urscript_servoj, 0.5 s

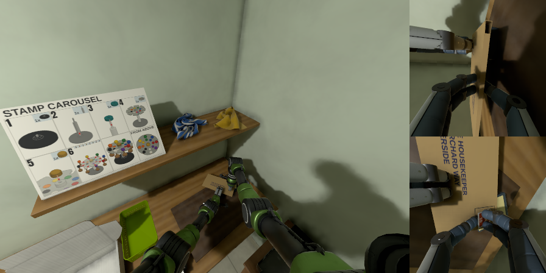R joints 5 40 43 8 -103 23, 686 -277 83, 28 -14 -95, 84 -44 31, 5, tips 0 -7 145, 12 16 147, -12 15 147. L joints -37 33 29 -10 -24 15, 674 -196 60, 84 -50 -20, -17 10 -98, 2, tips 0 10 145, 12 -9 146, -12 -8 146. Torso joints 773. Base. Camera 123 -13 945, 80 -10 -58, -13 -99 0
servoj([0.0903, 0.6909, 0.7520, 0.1482, -1.7933, 0.3986]) # right
rq_move(244) # right
set_thumb([0.000, -0.007, 0.145]) # right
set_index([0.012, 0.016, 0.147]) # right
set_middle([-0.012, 0.015, 0.147]) # right
servoj([-0.6456, 0.5775, 0.4976, -0.1798, -0.4119, 0.2544]) # left
rq_move(252) # left
set_thumb([0.000, 0.010, 0.145]) # left
set_index([0.012, -0.009, 0.146]) # left
set_middle([-0.012, -0.008, 0.146]) # left
set_torso([0.773])
set_base([0.000, 0.000, 0.0000])

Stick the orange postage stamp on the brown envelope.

servoj([0.0909, 0.6972, 0.7394, 0.1467, -1.7903, 0.3945]) # right
rq_move(245) # right
set_thumb([0.000, -0.006, 0.144]) # right
set_index([0.012, 0.017, 0.147]) # right
set_middle([-0.012, 0.016, 0.147]) # right
servoj([-0.6458, 0.5788, 0.4964, -0.1804, -0.4151, 0.2547]) # left
rq_move(255) # left
set_thumb([0.000, -0.009, 0.135]) # left
set_index([0.012, 0.004, 0.141]) # left
set_middle([-0.012, 0.004, 0.141]) # left
set_base([0.000, 0.000, -0.0002])
